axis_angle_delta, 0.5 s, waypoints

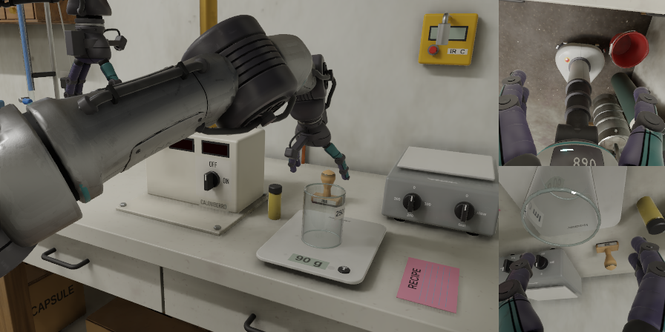R 533 -260 959, 45 -5 -89, 12 99 0, 78, tips 0 -45 96, 8 44 97, -8 44 97. L 326 9 1072, 0 0 -100, 0 -100 0, 83, tips 0 50 96, 8 -49 97, -8 -49 97. Camera -114 -459 1169, 85 43 -29, 46 -89 1

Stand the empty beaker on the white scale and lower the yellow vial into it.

right position: 4.5 8.3 -0.9; rotation: -0.08 -0.97 0.21 26.4; gripper: 7.8; thumb: 0.0 0.1 0.0; index: 0.0 0.0 0.0; middle: 0.0 -0.1 0.0
